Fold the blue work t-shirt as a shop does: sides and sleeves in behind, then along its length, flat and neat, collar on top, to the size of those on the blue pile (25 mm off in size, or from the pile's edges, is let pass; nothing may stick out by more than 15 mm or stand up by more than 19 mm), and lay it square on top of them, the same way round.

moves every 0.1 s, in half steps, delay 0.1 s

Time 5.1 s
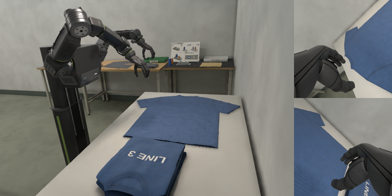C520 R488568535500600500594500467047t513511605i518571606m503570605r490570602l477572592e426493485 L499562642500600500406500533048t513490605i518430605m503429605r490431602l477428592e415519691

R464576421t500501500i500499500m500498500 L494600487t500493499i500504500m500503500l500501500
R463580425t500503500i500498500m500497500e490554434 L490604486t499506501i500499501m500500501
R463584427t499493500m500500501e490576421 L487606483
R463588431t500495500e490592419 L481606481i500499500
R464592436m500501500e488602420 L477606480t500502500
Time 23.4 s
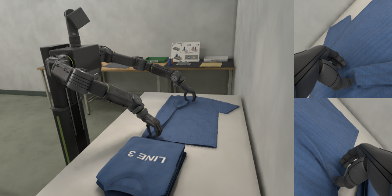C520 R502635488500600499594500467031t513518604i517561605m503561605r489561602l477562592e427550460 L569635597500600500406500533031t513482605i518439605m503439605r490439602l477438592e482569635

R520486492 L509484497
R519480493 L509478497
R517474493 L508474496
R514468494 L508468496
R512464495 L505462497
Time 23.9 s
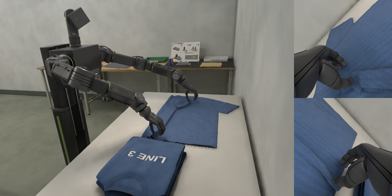C520 R505632487500600499594500467030t513518605i517560605m503561605r489561602l477562592e428548461 L572632597500600500406500533030t513482605i518439605m503439605r490439602l477438592e483568633

R512460495 L505458497
R509460497 L503460499
R505470497 L501470498
hold
hold
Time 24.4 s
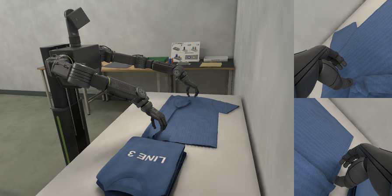C520 R508625486500600499594499467030t513518605i517560605m503561605r489561602l477562592e428544461 L573625596500600500406500533030t513482605i518439605m503439605r490439602l477438592e484565634

hold
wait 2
L496498501
R494500500t500494500i500506500m500506500r500506500l500506500 L491498503t500505500i500495500m500495500r500495500l500494500
R490502499502498501500t500493500i500507500m500507500r500507500l500507500 L480498508t500507500i500493500m500493500r500493500l500493500
R484506497 L470498515
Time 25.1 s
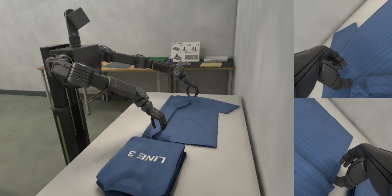C520 R507625486500600500594500467039t512514605i517565605m503565605r489566602l477567592e427544460 L572625597500600500406500533038t513486605i518435605m503435605r489435602l477433592e484565635

R480508496 L460500521
R478510495 L454500525e482494557
R478514495 L450502526
R478518495 L447504527
R478522495 L445506527
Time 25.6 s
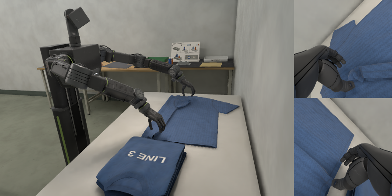C520 R504628485500600500595500467044t512511605i517567605m503568605r489568602l477569592e425545459 L565625601500600500406500533044t513489605i518432605m503432605r489432602l477431592e480564647

R480524496 L447510527
R480528496 L447514527
R484530497 L450522524
R490530497 L453532521
R494528498 L462538515
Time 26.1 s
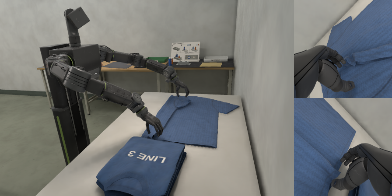C520 R501632485500600500595500468044t512511605i517567605m503568605r489568602l477569592e424547458 L556628606500600500406500533044t513489605i518432605m503432605r489432602l477431592e475564656

R498526499 L472542510
R501522498 L484540503
R503520499 L494538498
R505514497 L502528492
R509508497 L509518490
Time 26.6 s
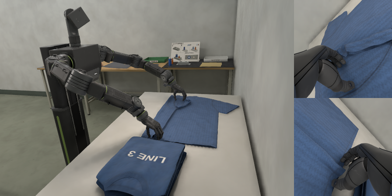C520 R501637484500600500595500467044t512511605i517567605m503568605r489568602l477569592e425551459 L552636607500600500406500533044t513489605i518432605m503432605r489432602l477431592e473567658

R512504495 L513506485
R514500494 L516500484
R517500493 L517498480
R519498493 L519498481
R521498492 L521498480
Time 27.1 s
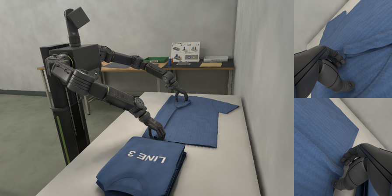C520 R504638483500600500595500467044t512511605i517567605m503568605r489568602l477569592e426552460 L555638605500600500406500533044t513489605i518432605m503432605r489432602l477431592e474569654

R521498492 L522498478
R522498490 L522498478
R522498490 L523498476
R524498491 L523498476
R524500491 L524498476
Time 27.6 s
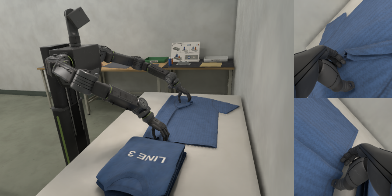C520 R509638482500600500595500467044t513511605i517567605m503568605r489568602l477569592e429552463 L560638600500600500406500533044t513489605i518432605m503432605r489432602l477431592e478570646

R524500491 L525496474
R524500491 L526496473
R526498492 L528496473
R526496492 L526498473
R525492495 L525498474
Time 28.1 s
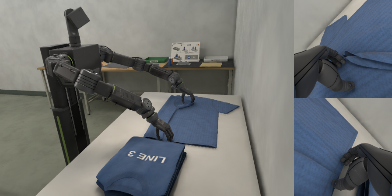C520 R515638480500600500595500467044t512511605i517567605m503568605r489568602l477569592e432553466 L566638595500600500406500533044t513489605i518432605m503432605r489432602l477431592e481571637

R522488497 L523498474
R517482499 L519494475
R513480500 L515490473
R510478501 L511484478
R508478502 L507478483
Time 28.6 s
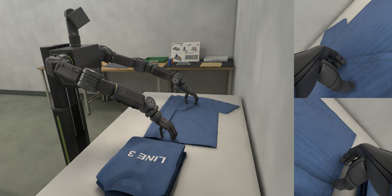C520 R518636479500600500595500467044t512511605i517567605m503568605r489568602l477569592e434552468 L570638590500600500406500533044t513489605i518432605m503432605r489432602l477431592e483571629

R506476502 L506474489
R504474501 L502470494
R502474501 L499468497
R502474501e505482504 L498468499e506480506
R499474502 L498466499e506480506
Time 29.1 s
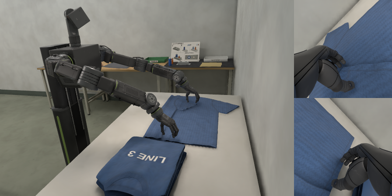C520 R520632480500600500595500467044t512511605i517567605m503568605r489568602l477569592e435550468 L572633588500600500406500533044t513489605i518432605m503432605r489432602l477431592e484569626

R499474502 L498466499
R497478501 L496472499
L496480501
L496488501
hold
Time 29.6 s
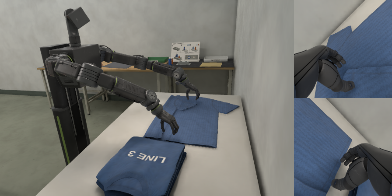C520 R520628480500600500595500467044t512511605i517567605m503568605r489568602l477569592e435546467 L572628588500600500406500533044t513489605i518432605m503432605r489432602l477431592e484565629

hold
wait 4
L494496500
hold
hold
hold
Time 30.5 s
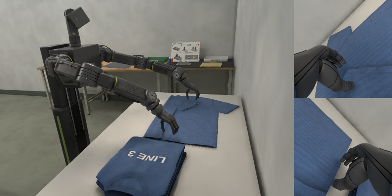C520 R520628480500600500595500467044t512511605i517567605m503568605r489568602l477569592e435546467 L571627588500600500406500533044t513489605i518432605m503432605r489432602l477431592e484565630

R496498501 L496498499
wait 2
R497498501 B502500500
B508501500
B516502500
B526503500
